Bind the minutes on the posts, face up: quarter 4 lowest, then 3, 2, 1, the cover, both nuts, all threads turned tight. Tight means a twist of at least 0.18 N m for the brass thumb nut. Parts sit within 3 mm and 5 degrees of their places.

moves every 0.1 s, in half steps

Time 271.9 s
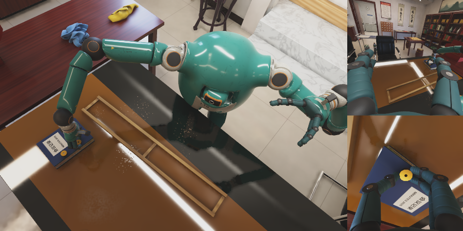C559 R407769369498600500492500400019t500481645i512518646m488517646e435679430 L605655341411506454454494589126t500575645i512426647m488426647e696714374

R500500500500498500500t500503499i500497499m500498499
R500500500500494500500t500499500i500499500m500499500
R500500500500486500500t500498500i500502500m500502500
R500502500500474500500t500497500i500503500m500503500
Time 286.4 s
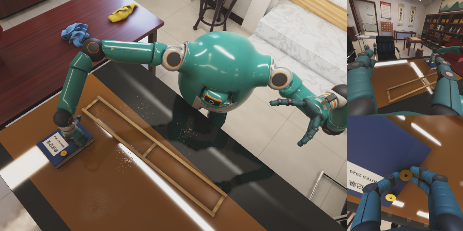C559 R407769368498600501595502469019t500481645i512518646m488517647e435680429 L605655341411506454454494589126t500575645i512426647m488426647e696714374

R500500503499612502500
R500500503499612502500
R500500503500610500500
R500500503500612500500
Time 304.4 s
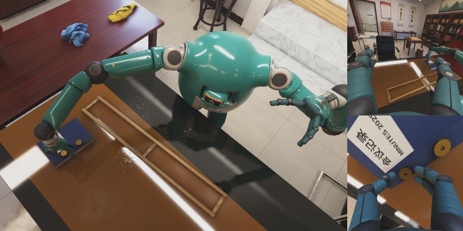C559 R394769354498600501599502516038t500472645i512527647m488527646e438692411 L605655341411506454454494589126t500575645i512426647m488426647e696714374

hold
Rt500504500i500495500m500496500
R499502502t500512500i500487500m500489500
R496504505t500512500m500489500
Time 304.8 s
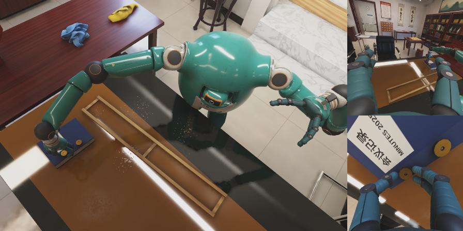C559 R393769354498600501599502515025t500479646i512520647m488521647e438692411 L605655341411506454454494589126t500575645i512426647m488426647e696714374

Rt500503499i500497499m500498500
Rt500508497i500492497m500494498
Rt500517492i500485494m500488495
Rt500519492i500484494m500486495
Rt500515494i500485495m500489496
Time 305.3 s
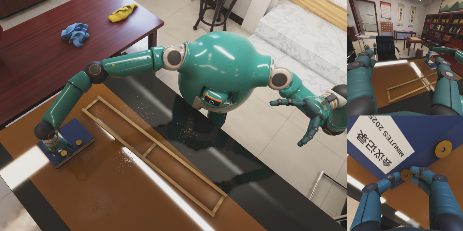C559 R393769354498600501599502515018t500482644i512518646m488517646e438692411 L605655341411506454454494589126t500575645i512426647m488426647e696714374

R502498501500506500500
R500498503500538500500
R499498502499574502500t500516493m500488496
R499498502499590502500t500515494m500489497
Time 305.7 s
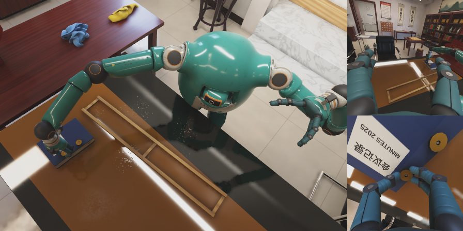C559 R393769355498600501599502487017t500483645i512517646m488517646e438692412 L605655341411506454454494589126t500575645i512426647m488426647e696714374

R499498502499586502500i500487495
R498498499500554500500t500517493i500486495m500487496
R498500499498522499500t500519492i500484494m500484494
Rt500521490i500483493m500482493
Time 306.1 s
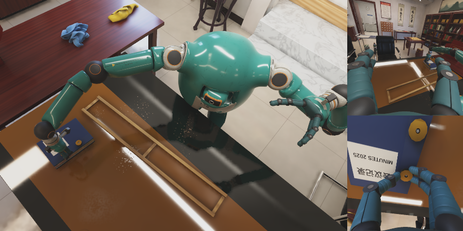C559 R393769355498600501586502448016t500483644i512516646m488517646e438692412 L605655341411506454454494589126t500575645i512426647m488426647e696714374

hold
Rt500516493i500487495m500487495
R501498498t500505498i500496499m500495499
Rt500499500i500501500m500501500
Rt500498500i500502500m500502500
Rt500497500i500504500m500503500
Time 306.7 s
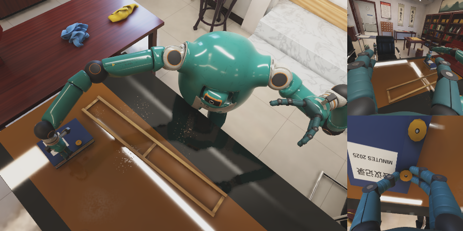C559 R393769355498600500586502448020t500481645i512517647m488519646e438692412 L605655341411506454454494589126t500575645i512426647m488426647e696714374

Rt500497500i500504500m500504500
Rt500487500i500514500m500512500
Rt500482500i500519500m500517500
hold
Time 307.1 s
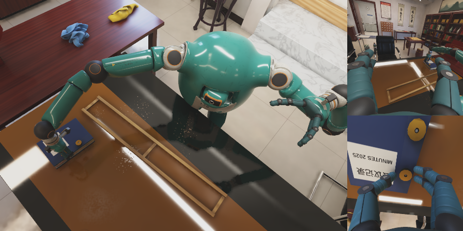C559 R393769355498600500585502448043t500469645i512529647m488529647e438692412 L605655341411506454454494589126t500575645i512426647m488426647e696714374

Rt500492500i500509500
Ri500503500m500504500
hold
R500498500
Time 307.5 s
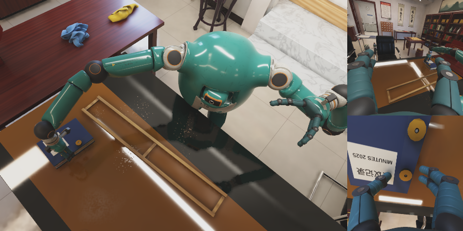C559 R393769355498600500585502448059t500462645i512538647m488538647e438692412 L605655341411506454454494589126t500575645i512426647m488426647e696714374

R500492500
R500484500
R499474502
R500464503502496501500
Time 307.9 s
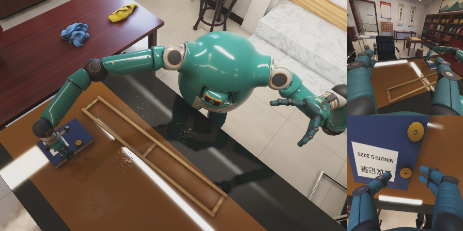C559 R393765355498600501586502448059t500462645i512538647m488538647e438690412 L605655341411506454454494589126t500575645i512426647m488426647e696714374

R509462508509484505500
R521470512515468507500
R527480518521456510500
R530488523524450512500
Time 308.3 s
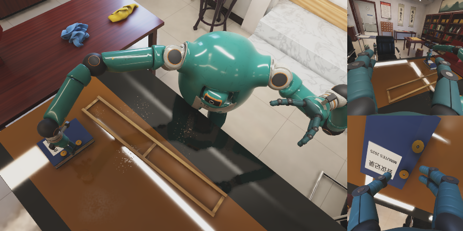C559 R398759358490599512595513473059t500462645i512538647m488538647e437685415 L605655341411506454454494589126t500575645i512426647m488426647e696714374

R532496524524448512500
R532500521524448509500
R530502520525448511500
R530502520525446511500
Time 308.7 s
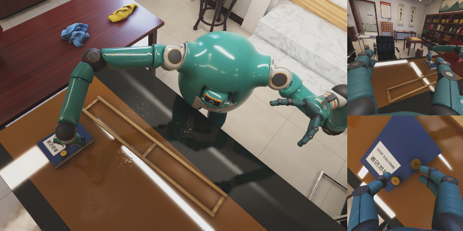C559 R404759363474594523596522516059t500462645i512538647m488538647e437682418 L605655341411506454454494589126t500575645i512426647m488426647e696714374

R527502520525448511500
R527504520524448512500
R527506520524448512500
R527508520525448511500
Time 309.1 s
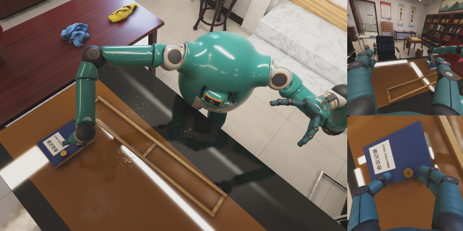C559 R409759368456586526580524556059t500462645i512538647m488538647e436681421 L605655341411506454454494589126t500575645i512426647m488426647e696714374

R527508520525448511500
R529508522524448512500
R528508523522448511500
R529510524524448509500
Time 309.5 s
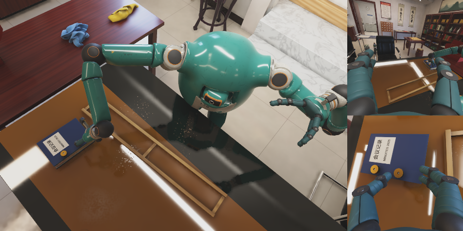C559 R415761372440577520549516586059t500462645i512538647m488538647e436680423 L605655341411506454454494589126t500575645i512426647m488426647e696714374

R531514526525448511500
R532518524524450512500
R530522523521456510500e500502500 Le498500499
R523524519516466506500
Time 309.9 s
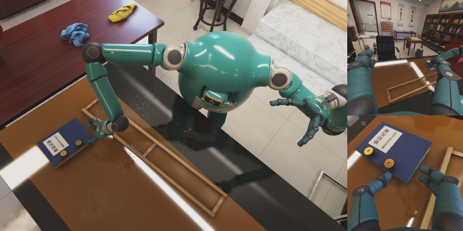C559 R421765377429569509515502599059t500462645i512538647m488538647e436681425 L605655341411506454454494589126t500575645i512426647m488426647e696714374

R512516510510480503500
hold
R500500500500500500500
R500500500
R500502500
R497516497
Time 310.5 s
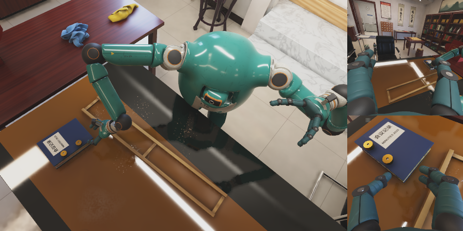C559 R422766377427568507509499600059t500462645i512538647m488538647e436681424 L605655341411506454454494589126t500575645i512426647m488426647e696714374

R495530493
R494536492498502499500
R495534493
R494530498
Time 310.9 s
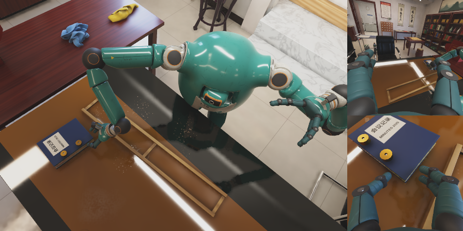C559 R421773376428569507510500599059t500462645i512538647m488538647e436685421 L605655341411506454454494589126t500575645i512426647m488426647e696714374

R493524499
R487514500
R484508500
R482504500
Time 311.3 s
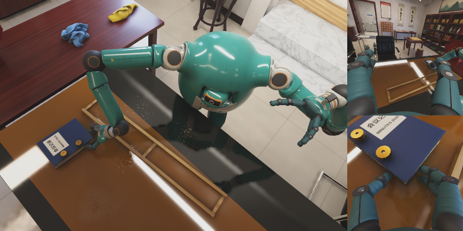C559 R419777376428569507510500599059t500462645i512538647m488538647e436687421 L605655341411506454454494589126t500575645i512426647m488426647e696714374

R477500499
R469500497
R454500495t500499501
R443500494
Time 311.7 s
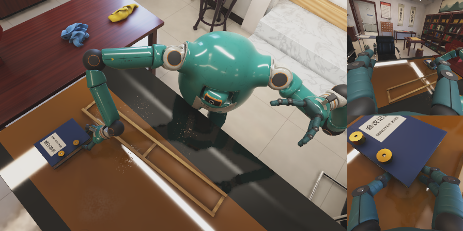C559 R412777376428569507510500599061t500461645i512540647m488538647e436687422 L606655341411506454454494589126t500575645i512426647m488426647e696714374

R433500493i500497500
R427500494i500496500
R424502494t500501500i500498500m500499500
R426502492t500505499i500496500m500497500
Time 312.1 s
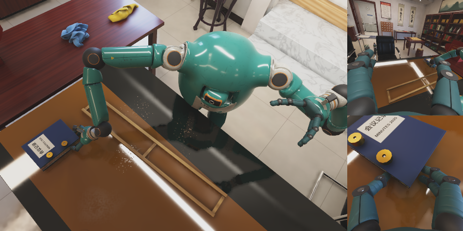C559 R398777374428569507510500599062t500460646i512541647m488538647e435686423 L605655341411506454454494589126t500575645i512426647m488426647e696714374

R430502493t500507499i500495500m500495500
R440500494
R449500496t500504500
R461502496t500502500e502498491
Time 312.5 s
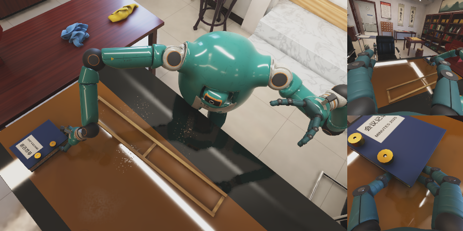C559 R386777373428569508510500599058t500463645i512542647m488533647e435687423 L605655341411506454454494589126t500575645i512426647m488426647e696714374

R470500498499500502500t500501500i500495500m500501500e502496491
R483500499t500500501i500496500m500502500e500502500
Re500500500
Rt500499500i500497500m500502500
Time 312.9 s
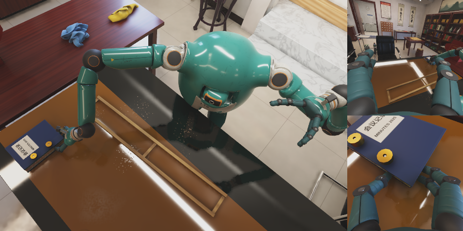C559 R382777373428569507510500600059t500462646i512542647m488534647e436687422 L605655341411506454454494589126t500575645i512426647m488426647e696714374

hold
R499498502m500502500
R514496502
R534488503
